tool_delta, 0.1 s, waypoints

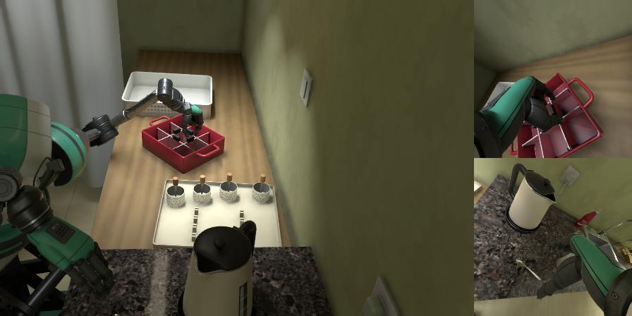R -239 650 529, -1 100 0, 96 0 -29, 96, tips 15 -12 123, 21 106 124, 4 106 125, -13 107 122, -28 104 102. L -99 827 1358, 2 100 1, -74 2 -68, 20, tips 15 -23 124, 15 -71 126, 6 -44 74, -10 -40 66, -22 -39 59. Base. Camera 960, 5 56 82, 100 -8 0

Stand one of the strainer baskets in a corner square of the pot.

R500501500500500500500 L635574497500500544498t500499500i500501500m500500501r500500501l501500500 B500500500
